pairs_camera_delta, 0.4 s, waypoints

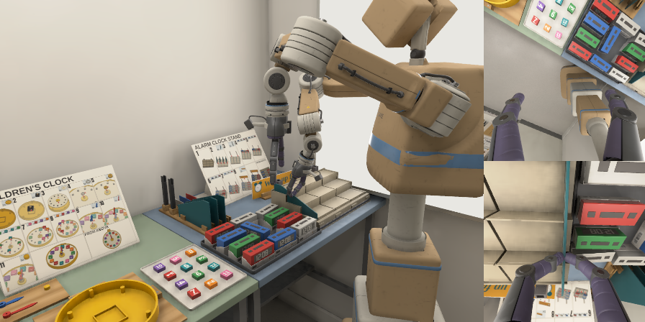R 199 128 1387, -23 84 49, -72 19 -67, 0, tips 0 -8 145, 0 7 146. L 95 25 947, 4 96 28, 24 -28 93, 126, tips 0 75 146, 0 -74 147. Base. Camera 636, -3 -96 -29

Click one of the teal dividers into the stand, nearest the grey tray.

R: position x=+0 y=-1 z=-1 grip=+9 thumb thumb_x=+0 thumb_y=-5 thumb_z=+0 index index_x=+0 index_y=+5 index_z=+0 | L: position x=+0 y=+0 z=+0 | base forward=+0 left=+0 turn_left=+0.0
